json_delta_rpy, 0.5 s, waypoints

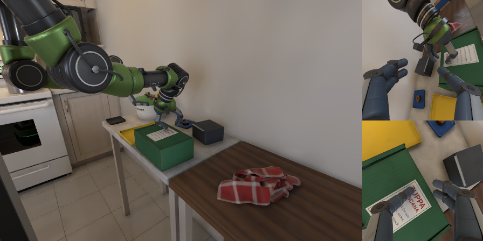R 529 110 118, 32 28 -91, 94 -23 26, 37, tips 0 -26 145, 12 28 147, -12 29 147. L 467 205 237, 72 -63 -31, -57 -28 -77, 60, tips 0 39 146, 12 -38 147, -12 -38 146. Base. Camera 250 -603 436, 39 85 -36, 91 -42 -2

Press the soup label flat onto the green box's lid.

{"right": {"position": {"x": -57.9, "y": -12.7, "z": -4.8}, "rotation": {"roll": -0.2, "pitch": 0.1, "yaw": 0.0}, "grip": 0.34, "thumb": {"thumb_x": 0.0, "thumb_y": -6.2, "thumb_z": 0.9}, "index": {"index_x": 0.0, "index_y": -0.1, "index_z": -0.7}, "middle": {"middle_x": 0.0, "middle_y": -0.1, "middle_z": -0.1}}, "left": {"position": {"x": -0.1, "y": -0.7, "z": -0.5}, "rotation": {"roll": 0.1, "pitch": -0.1, "yaw": -0.1}, "thumb": {"thumb_x": 0.0, "thumb_y": 0.3, "thumb_z": 0.0}, "index": {"index_x": 0.0, "index_y": -0.6, "index_z": 0.0}, "middle": {"middle_x": 0.0, "middle_y": 0.0, "middle_z": 0.8}}, "base": {"forward": 0.0, "left": 0.1, "turn_left": 0.0}}
